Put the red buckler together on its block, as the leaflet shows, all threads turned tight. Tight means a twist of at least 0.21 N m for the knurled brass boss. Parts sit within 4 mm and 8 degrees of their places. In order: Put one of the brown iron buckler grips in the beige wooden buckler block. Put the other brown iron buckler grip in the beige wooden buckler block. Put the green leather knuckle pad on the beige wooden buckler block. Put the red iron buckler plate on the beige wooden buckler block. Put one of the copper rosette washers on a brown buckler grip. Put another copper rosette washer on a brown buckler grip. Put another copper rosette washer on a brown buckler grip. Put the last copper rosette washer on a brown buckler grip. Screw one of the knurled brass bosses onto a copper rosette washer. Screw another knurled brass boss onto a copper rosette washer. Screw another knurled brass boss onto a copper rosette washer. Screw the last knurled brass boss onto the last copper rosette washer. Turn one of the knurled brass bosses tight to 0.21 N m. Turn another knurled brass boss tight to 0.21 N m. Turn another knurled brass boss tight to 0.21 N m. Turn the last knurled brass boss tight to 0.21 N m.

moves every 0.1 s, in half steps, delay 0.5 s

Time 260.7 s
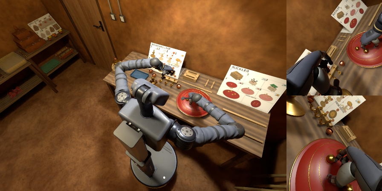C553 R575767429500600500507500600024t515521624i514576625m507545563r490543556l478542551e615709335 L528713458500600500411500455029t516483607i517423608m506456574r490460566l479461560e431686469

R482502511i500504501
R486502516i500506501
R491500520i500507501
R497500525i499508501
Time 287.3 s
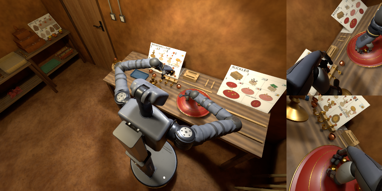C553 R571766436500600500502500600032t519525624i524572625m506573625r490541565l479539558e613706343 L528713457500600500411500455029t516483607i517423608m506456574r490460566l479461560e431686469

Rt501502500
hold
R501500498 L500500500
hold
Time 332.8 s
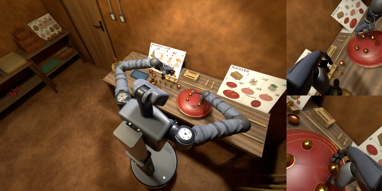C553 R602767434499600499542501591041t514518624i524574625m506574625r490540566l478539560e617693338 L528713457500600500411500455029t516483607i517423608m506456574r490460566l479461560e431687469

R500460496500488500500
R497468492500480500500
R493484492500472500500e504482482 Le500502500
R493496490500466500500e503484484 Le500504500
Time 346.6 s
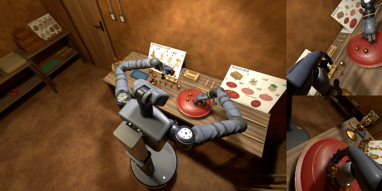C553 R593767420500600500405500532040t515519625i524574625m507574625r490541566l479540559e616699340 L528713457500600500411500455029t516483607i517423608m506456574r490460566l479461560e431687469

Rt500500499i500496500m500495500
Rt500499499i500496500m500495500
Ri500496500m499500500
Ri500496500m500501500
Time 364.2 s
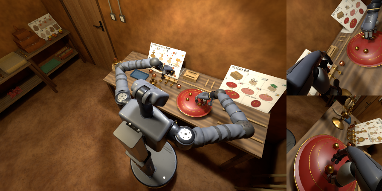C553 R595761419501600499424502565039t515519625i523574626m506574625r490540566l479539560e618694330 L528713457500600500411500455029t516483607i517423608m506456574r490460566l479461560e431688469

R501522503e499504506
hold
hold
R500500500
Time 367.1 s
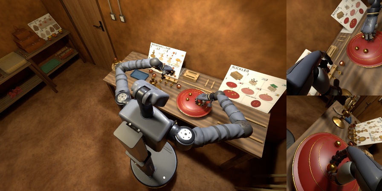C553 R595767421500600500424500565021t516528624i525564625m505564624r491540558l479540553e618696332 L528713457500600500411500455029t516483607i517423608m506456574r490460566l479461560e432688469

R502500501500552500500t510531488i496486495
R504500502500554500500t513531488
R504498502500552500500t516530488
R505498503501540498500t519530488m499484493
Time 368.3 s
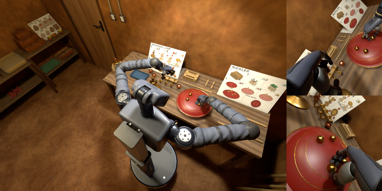C553 R595767420499600500488500599019t509530624i524564625m506563624r490543556l478542551e619686326 L528713457500600500411500455029t516483607i517423608m506456574r490460566l479461560e432688469

R488500497497536501500t520532487
R489500499497538501500i496482493
R489500499500538500500
R490500498500536500500
R494500499498538499500
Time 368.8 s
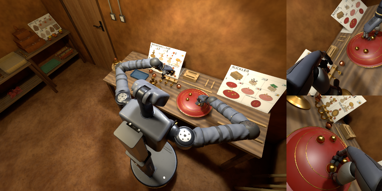C553 R595767421500600500491500600019t509529624i524564625m506563624r490543556l478542551e618686326 L528713457500600500411500455029t516483607i517423608m506456574r490460566l479461560e432688469

R498502499498536499500t505526489m500483493
R501502494500522500500t490509497i498488496
hold
Rt491508497i499488496m501486494
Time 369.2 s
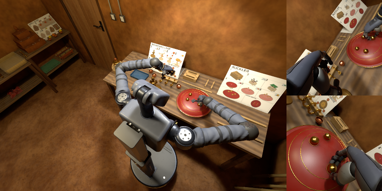C553 R594767420500600500516500599020t512528624i525563625m505565625r490543556l478542551e619689326 L528713457500600500411500455029t516483607i517423608m506456574r490460566l479461560e432688469

Rt491508496m501485494
R501502489496502500500t491509496i498486495m500484494
hold
Rt491510495m499483493
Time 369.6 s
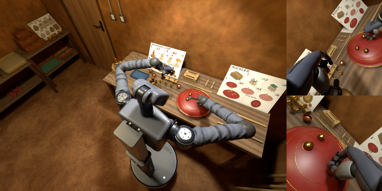C553 R593767422500600501537499593000t528552617i523557623m505562624r490543556l478542551e618692329 L528713458500600500411500455029t516483607i517423608m506456574r490460566l479461560e431688469

R500498496500500500500i498486495
Rt492511495
Ri498485494
Rt492512494m499484492
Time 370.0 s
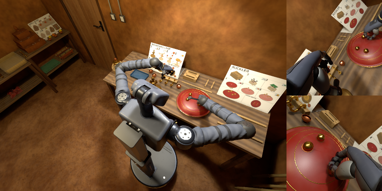C553 R593766422500600501538499592000t528552617i523557624m506562625r490543556l478542551e618692329 L528713458500600500411500455029t516483607i517423608m506456574r490460566l479461560e431688469

Ri498484494
R497500492t494510495i498485494m498485493
R495492491496500498500t493498500i500494497m498494496r500498502l500499501
R496484489t490479505i501508500m500507499r500499504l501498505 L497498497
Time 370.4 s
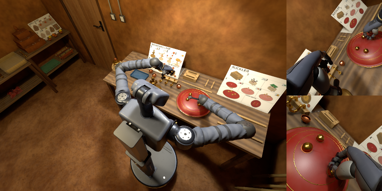C553 R594766422499600502538499592000t527552618i523557625m507560625r490543556l478542551e618692329 L528713458500600500411500455029t516483607i517423608m506456574r490460566l479461560e432688469

R501476483496500498500t488469506i501515500m500514499r500499506l501498506 L497498497
R505478480496498498500t490471506i501516501m500516501r500499505
R506488487498486499500t494480502m500509501
R503496499499474502500t498493500i500504500r500500502l500500502
R501500503499464502500t500499500r500500502
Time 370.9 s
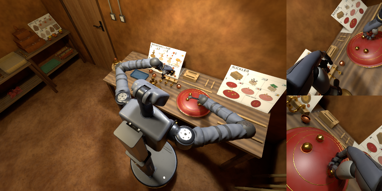C553 R594766422500600501538499592000t527551618i523557625m506560626r490543556l478542551e618692329 L528713458500600500411500455029t516483607i517423608m506456574r490460566l479461560e432688469

R500500500500456500500r500500502l500500502e501482489 Le501500498
R501498498500450500500r500500502
R501498498500446500500r500500502
R501498498500446500500
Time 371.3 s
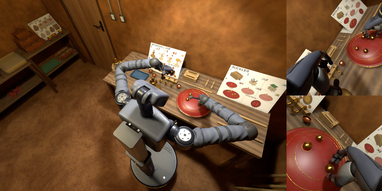C553 R594761419501600500534500594038t515521624i524573626m506574625r490541562l479539557e619689326 L528713457500600500411500455029t516483607i517423608m506456574r490460566l479461560e431688469

R500496500500448500500r500499501
R500496500500454500500
R500498500500462500500
R498500499500470500500
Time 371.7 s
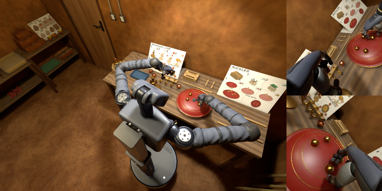C553 R594761420500600499503501600039t515519624i524574625m507574625r490541565l478539559e619686324 L528713457500600500411500455029t516483607i517423608m506456574r490460566l479461560e431688469

R498500499500478500500
R500500500500488500500
hold
hold
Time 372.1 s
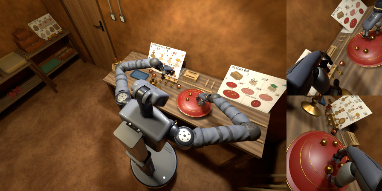C553 R594760420501600499466501594039t515520624i524574625m507574625r490540566l479539559e619686324 L528713457500600500411500455029t516483607i517423608m506456574r490460566l479461560e431688469

R502512501
R505524503502500501500
R504530502
R502526501e499506511
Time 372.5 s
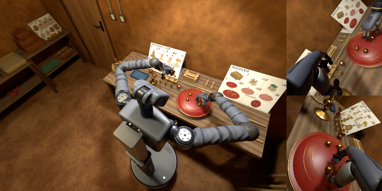C553 R594760420501600500451501587039t515520624i524574625m507574625r490540566l479539559e619688325 L528713457500600500411500455029t516483607i517423608m506456574r490460566l479461560e431688469

R500516500
hold
hold
R500498500
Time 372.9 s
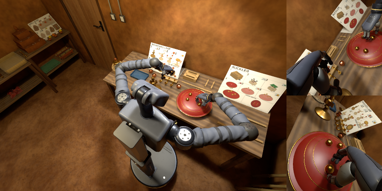C553 R595763420500600500451500587039t515520624i524574625m507574625r490540566l479539559e619690326 L528713457500600500411500455029t516483607i517423608m506456574r490460566l479461560e431688469

hold
hold
hold
R499498502
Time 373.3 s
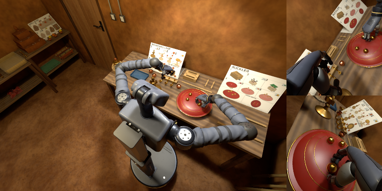C553 R595767420500600500451500587039t515520624i524574625m507574625r490540566l479539559e619691327 L528713457500600500411500455029t516483607i517423608m506456574r490460566l479461560e431688469

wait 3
R500500500
R500502500t500504500i500496500m500496500
R500502500499500502500t500505500i500495500m500495500
Rt500505500i500495500m500495500
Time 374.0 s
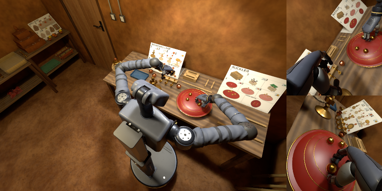C553 R595766420500600500451500587039t515520624i524574625m507574625r490540566l479539559e619691327 L528713457500600500411500455029t516483607i517423608m506456574r490460566l479461560e431688469

Rt500504500i500495500m500495500
Rt500504500i500495500m500495500
Rt500504500i500495500m500495500
Rt500499500i499500500m500495500
Rt500506499i499497499m500497499r500500499
Rt501519494i499491497m499493496r500500497l500500498
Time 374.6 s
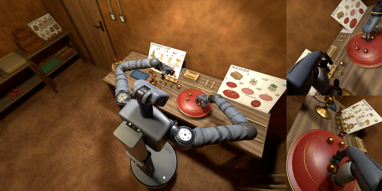C553 R595767420500600500451500587029t515525624i524569625m507569625r490540566l479539559e618691327 L528713457500600500411500455029t516483607i517423608m506456574r490460566l479461560e431688469

Rt503528490i498486495m499489494
Rt502522493i499489497m499491496r500500497l501500497
Rt503522493i498488497m500490496r500500497
Rm500489496r500500497l501501498
Rt503523492r500500497l500501498
Ri498488496r500500497l500500498
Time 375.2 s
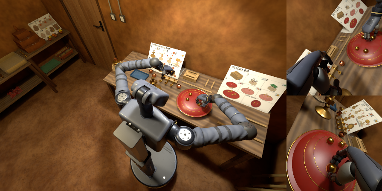C553 R595767421499600500451500587023t515527624i524566625m507565625r490540565l478539559e618691327 L528713457500600500411500455029t516483607i517423608m506456574r490460566l479461560e431688469

R500498500500504500500t503524492i498487496l500500498
R500498500500518500500t503525491m499488495r500501497l500501498
R500498500501534498500l500501498
R500498500501542498500t505528489i497486495m499486494l500501498
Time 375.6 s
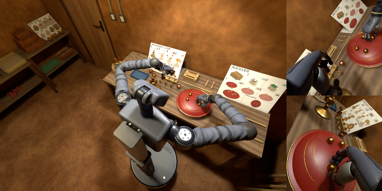C553 R595767420499600500451500587021t515528624i524565625m506564625r490540562l479540556e618691327 L528713457500600500411500455029t516483607i517423608m506456574r490460566l479461560e431688469

R502500501500544500500t507530489i497485495r499501499
R502500501500544500500m499485494
R500500500500544500500t510529489r500502499
R500498500498544499500
